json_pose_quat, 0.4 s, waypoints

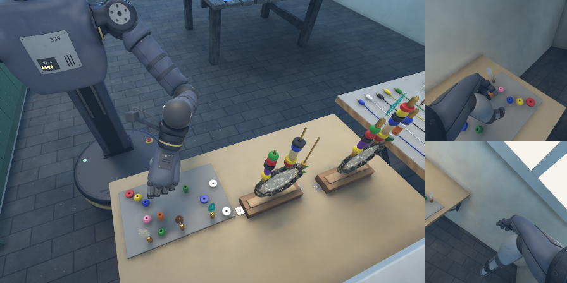R 540 -220 1035, 0 0 -100, 100 0 0, 96, tips 15 -12 123, 21 106 124, 4 106 125, -13 107 122, -28 104 102. L 579 155 810, -15 -29 -94, -91 41 1, 18, tips 15 -24 124, 15 -71 126, 7 -43 74, -10 -40 66, -22 -39 60. Base. Camera 907 179 1362, -57 27 -77, 41 91 2
{"right": {"position": [0.540, -0.220, 1.035], "rotation": [0.000, 0.707, 0.707, 0.000], "gripper": 0.096, "thumb": [0.015, -0.012, 0.123], "index": [0.021, 0.106, 0.124], "middle": [0.004, 0.106, 0.125], "ring": [-0.013, 0.107, 0.122], "little": [-0.028, 0.104, 0.102]}, "left": {"position": [0.579, 0.155, 0.810], "rotation": [0.143, 0.537, -0.827, 0.084], "gripper": 0.018, "thumb": [0.015, -0.024, 0.124], "index": [0.015, -0.071, 0.126], "middle": [0.007, -0.043, 0.074], "ring": [-0.010, -0.040, 0.066], "little": [-0.022, -0.039, 0.060]}, "base": [0.000, 0.000, 0.000]}

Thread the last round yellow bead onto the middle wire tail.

{"left": {"position": [0.558, 0.106, 0.773], "rotation": [0.151, 0.474, -0.864, 0.083], "gripper": 0.019, "little": [-0.021, -0.039, 0.059]}}
